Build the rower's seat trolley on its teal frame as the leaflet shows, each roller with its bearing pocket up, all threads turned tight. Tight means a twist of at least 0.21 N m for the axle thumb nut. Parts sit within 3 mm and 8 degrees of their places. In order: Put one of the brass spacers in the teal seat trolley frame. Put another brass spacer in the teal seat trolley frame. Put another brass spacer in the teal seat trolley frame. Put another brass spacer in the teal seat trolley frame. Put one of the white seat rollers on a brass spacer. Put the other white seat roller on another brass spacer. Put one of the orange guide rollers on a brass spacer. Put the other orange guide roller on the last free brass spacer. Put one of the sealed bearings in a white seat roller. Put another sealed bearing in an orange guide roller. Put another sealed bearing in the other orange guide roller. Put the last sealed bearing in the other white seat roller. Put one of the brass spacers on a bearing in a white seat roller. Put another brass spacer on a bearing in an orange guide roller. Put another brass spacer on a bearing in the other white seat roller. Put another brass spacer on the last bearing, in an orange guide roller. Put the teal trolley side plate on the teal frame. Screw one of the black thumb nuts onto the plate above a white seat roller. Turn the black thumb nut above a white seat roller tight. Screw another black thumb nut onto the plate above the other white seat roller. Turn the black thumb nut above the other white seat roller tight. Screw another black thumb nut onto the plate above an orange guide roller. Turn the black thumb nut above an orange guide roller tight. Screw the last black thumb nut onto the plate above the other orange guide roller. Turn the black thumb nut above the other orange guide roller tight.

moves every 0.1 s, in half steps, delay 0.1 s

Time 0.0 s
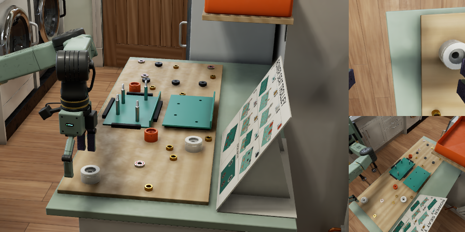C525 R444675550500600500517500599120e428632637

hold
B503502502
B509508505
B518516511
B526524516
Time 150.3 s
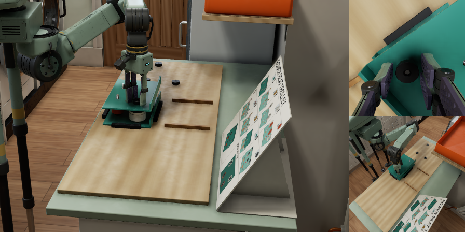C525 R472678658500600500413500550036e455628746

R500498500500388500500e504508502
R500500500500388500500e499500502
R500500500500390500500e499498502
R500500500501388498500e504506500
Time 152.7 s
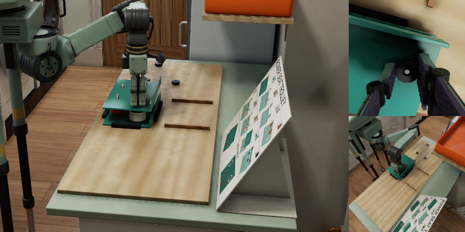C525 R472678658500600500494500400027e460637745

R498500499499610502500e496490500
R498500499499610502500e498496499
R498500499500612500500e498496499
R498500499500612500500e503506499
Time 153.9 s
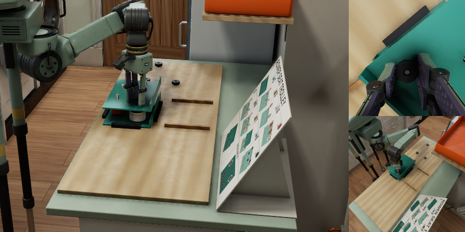C525 R472678658500600500455500589027e460637746

R500500500500608500500e498496499
R500500500500610500500e501500498
R500500500500612500500e501502498
R501500498500612500500e496490498
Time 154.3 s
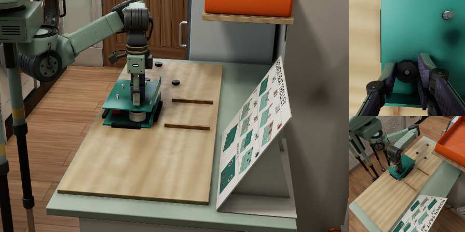C525 R472678658500600500525500597027e460637746

R501500498500610500500e504504497
R501500498500602500510
R501500498500566500509
R501500498500514500500
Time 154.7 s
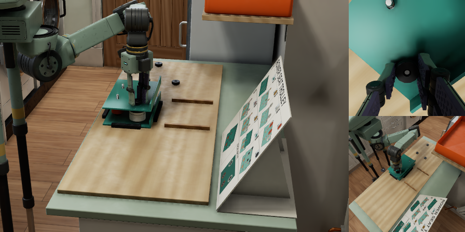C525 R472679658500600500586500550036e462641745

R500500500500456500500
R500500500500412500500e476452508
R499500502500394500500
R499500502500388500500
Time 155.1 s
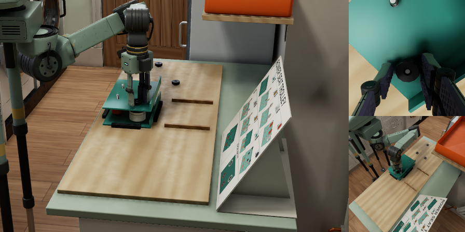C525 R472679658500600500557500582037e458633746

R500500500500390500500e479464500
R501500498500390500500e491484500
R500500500500390500500e500500500
R500500500500388500500e502502501
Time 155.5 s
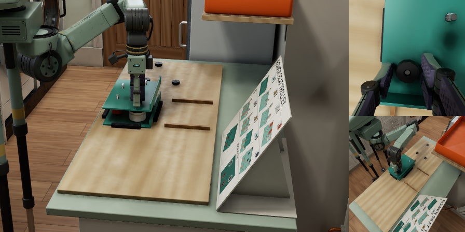C525 R472679658500600500477500597037e455628746

R500500500500390500500e500500500
R500500500500392500500e500502500
R500500500500390500500e502504501
R500500500500388500500e497496501
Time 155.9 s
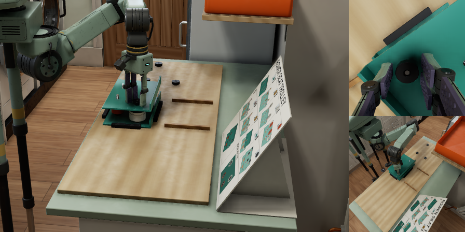C525 R472679658500600500413500549037e455629746

R500500500500388500500e498496499
R500500500500390500500e503506499
R500500500500388500500e498498499
R500500500501390498500e500498500
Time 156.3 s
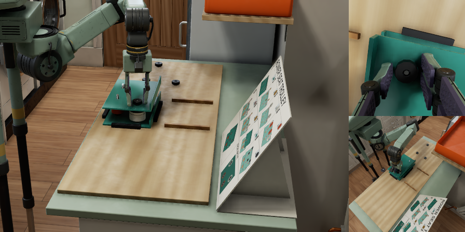C525 R472679658500600500405499468037e455628746

R500498500501390498500e504506500
R500500500500392500500e500500500
R502500501500392500500e500500500
R500500500500388500500e503506499
